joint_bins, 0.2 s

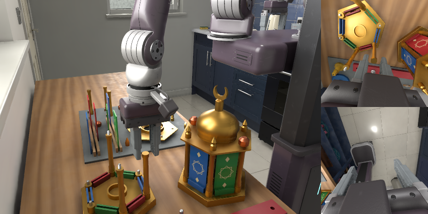R joints 13 3 18 126 0 34 -13, 328 -247 329, 0 0 -100, 0 -100 0, 94. L joints 120 41 24 94 0 21 -120, -136 531 153, 0 0 -100, -1 -100 0, 30. Torso joints 859. Base. Camera -602 691 464, 85 -36 -39, -39 -92 0

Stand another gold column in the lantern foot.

128 128 128 128 128 128 128 255 120 112 127 140 128 133 136 82 128 128 128 128
